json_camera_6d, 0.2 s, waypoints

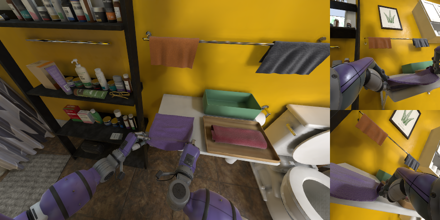R 114 182 539, 22 7 97, 41 -91 -3, 0, tips 14 49 122, 24 45 124, 6 62 125, -10 43 56. L -93 152 577, 70 4 71, -11 99 5, 0, tips 16 -39 126, 27 -48 125, 5 -48 125, -10 -43 55. Base. Head 9 45. Camera 534, 0 -71 -70
{"right": {"position": [0.114, 0.182, 0.539], "rotation": [-0.882, -0.409, 0.232, 0.413, -0.910, -0.033], "gripper": 0.000, "thumb": [0.014, 0.049, 0.122], "index": [0.024, 0.045, 0.124], "middle": [0.006, 0.062, 0.125], "ring": [-0.010, 0.043, 0.056]}, "left": {"position": [-0.093, 0.152, 0.577], "rotation": [0.707, 0.113, -0.698, -0.108, 0.993, 0.051], "gripper": 0.000, "thumb": [0.016, -0.039, 0.126], "index": [0.027, -0.048, 0.125], "middle": [0.005, -0.048, 0.125], "ring": [-0.010, -0.043, 0.055]}, "base": [0.000, 0.000, 0.000], "head": [0.161, 0.779]}

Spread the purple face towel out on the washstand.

{"right": {"position": [0.114, 0.183, 0.538], "rotation": [-0.883, -0.409, 0.232, 0.413, -0.910, -0.032], "gripper": 0.017, "thumb": [0.015, 0.028, 0.124], "index": [0.025, 0.065, 0.126], "middle": [0.006, 0.071, 0.125], "ring": [-0.010, 0.040, 0.062]}, "left": {"position": [-0.093, 0.151, 0.577], "rotation": [0.706, 0.113, -0.699, -0.108, 0.993, 0.052], "gripper": 0.000, "thumb": [0.017, -0.064, 0.116], "index": [0.021, -0.037, 0.120], "middle": [0.005, -0.039, 0.120], "ring": [-0.010, -0.043, 0.055]}, "base": [0.000, 0.000, 0.000], "head": [0.163, 0.779]}
